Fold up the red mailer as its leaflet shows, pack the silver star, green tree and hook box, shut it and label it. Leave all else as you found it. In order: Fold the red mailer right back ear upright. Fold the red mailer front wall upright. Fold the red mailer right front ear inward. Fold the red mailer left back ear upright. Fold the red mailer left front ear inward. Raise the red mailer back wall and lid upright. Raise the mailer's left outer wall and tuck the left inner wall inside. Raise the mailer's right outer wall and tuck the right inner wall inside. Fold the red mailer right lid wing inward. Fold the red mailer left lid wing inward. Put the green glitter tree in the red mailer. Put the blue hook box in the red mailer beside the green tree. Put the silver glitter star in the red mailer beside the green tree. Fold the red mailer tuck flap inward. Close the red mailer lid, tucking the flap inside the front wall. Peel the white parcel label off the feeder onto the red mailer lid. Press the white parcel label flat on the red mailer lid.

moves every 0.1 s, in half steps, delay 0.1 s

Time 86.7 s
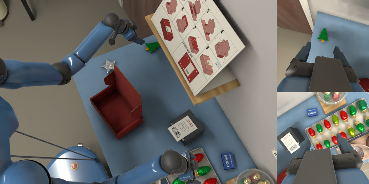C564 R538822318545589505512499401091e444805290 L481832487548584525546500411079e400793413

R500536500e502540501 L498536499e500540500
R500536500e500540500 L498538499e500540500
R500538500e500540500 L500538500e500540500
R500540500e500540500 L500540500e500540500
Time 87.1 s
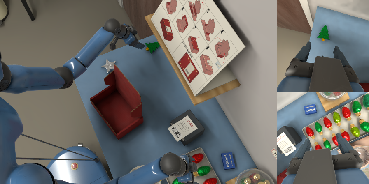C564 R539831318545589505512499401091e444814291 L481842487548584525546500411079e400803413

R500538500e500540500 L500538500e500540500
R498538499e500540500 L500538500e500540500
R498538499e500540500 L500538500e500540500
R500538500e500540500 L500538500e500540500
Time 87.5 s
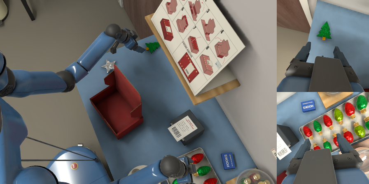C564 R538839318545589505512499401091e444823290 L481850487548584525546500411079e400811413

R500532500e504538501 L500534500e500540500
R500522500e506534502 L500522500e502536501
R500510500 L500508500
hold
